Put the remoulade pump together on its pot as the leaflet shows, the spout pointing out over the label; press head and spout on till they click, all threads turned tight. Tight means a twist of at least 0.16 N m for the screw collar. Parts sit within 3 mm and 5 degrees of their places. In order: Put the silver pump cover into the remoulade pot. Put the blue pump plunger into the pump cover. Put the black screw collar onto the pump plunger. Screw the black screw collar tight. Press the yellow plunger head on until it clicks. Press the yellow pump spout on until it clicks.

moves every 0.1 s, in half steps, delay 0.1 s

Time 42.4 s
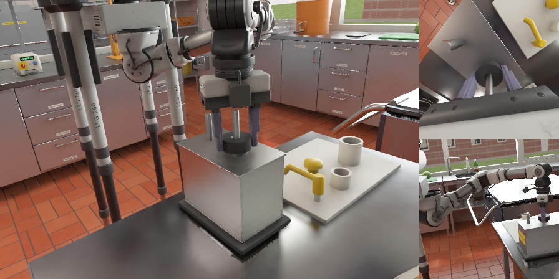C524 R510563380500600501600500499052e527518466

R498500500500610500500
R498500500502608500500
R498500498502608500500e500502498
R500500500500608500500e498490500
R500500500502610500500
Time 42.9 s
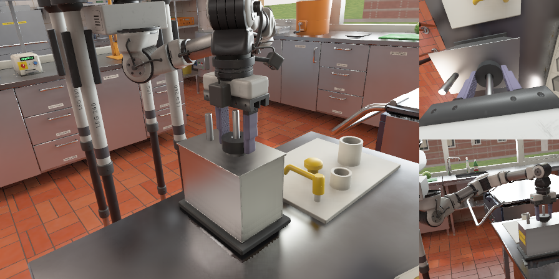C524 R510563380500600500550500414052e528520466

R500500500502610500500
R498500500500608500500e502508496
R498500500500608500500e498488500
R498500500502608500500
R500500500502608500500
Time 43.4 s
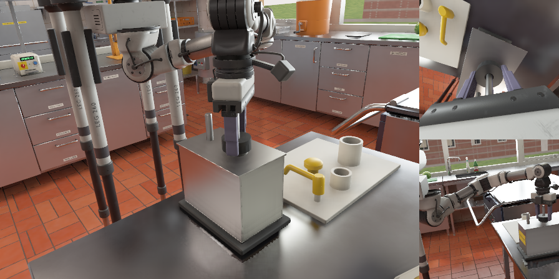C524 R510563380500600500461500408052e528521466

R500500500500610500500
R500500500500610500500
R500498500500602498500
R500498500500562498500
R500498500500522500500
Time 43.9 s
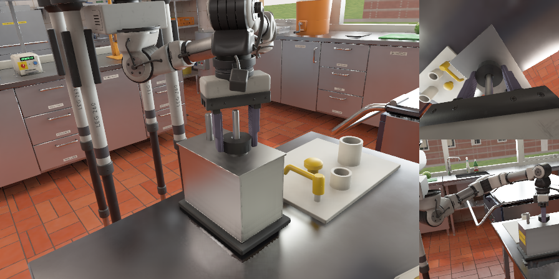C524 R510563380500600501400500490052e529525465

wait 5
R500496500
hold
hold
R500496500500500498510
R500496500500500498509
hold
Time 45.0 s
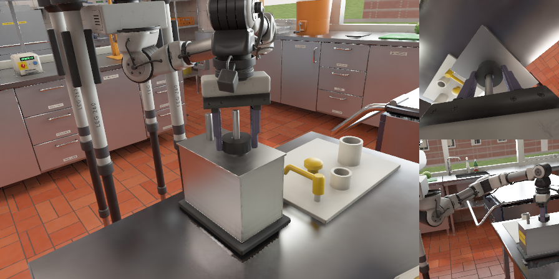C524 R510563380500600501400500494052e528524465

hold
hold
hold
R500502500500474500500
R500502500500430500500
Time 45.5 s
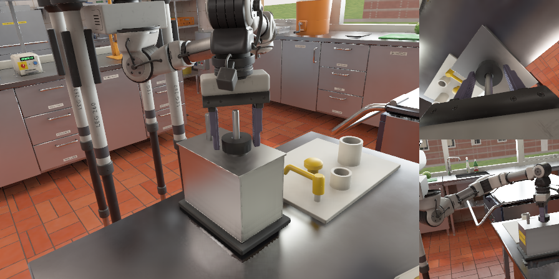C524 R510562380500600501400500494061e528524465

R500500500500402500500
R500500500500394500500
R500500500500392500500
R500500500500392500500
R500500500500392500500
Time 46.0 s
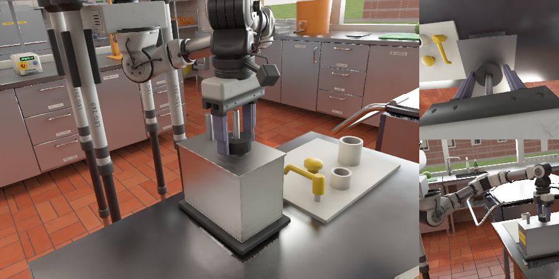C524 R510562380500600501447501415061e528520466

R500500500498390500500
R500500500498390500500
R500500500500392500500
R500500500500392500500
R500500500500392500500e492472505
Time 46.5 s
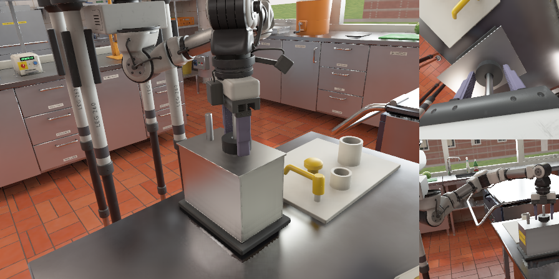C524 R510562380500600501537501407061e527516467

R500500500500392500500
R500500500500392500500
R500500500500392500500e498494502
R500500500498392500500e500500500
R500500500498392500500
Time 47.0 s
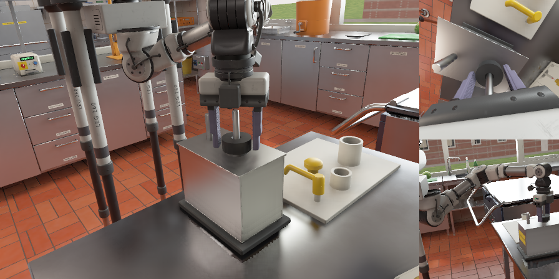C524 R510562380500600501600500494061e525510468

R500498500500392500500e500502500
R500498500500392500500e502506496
R500502500500390500500
R500500502500390500500e502504500
R500500502500392500500
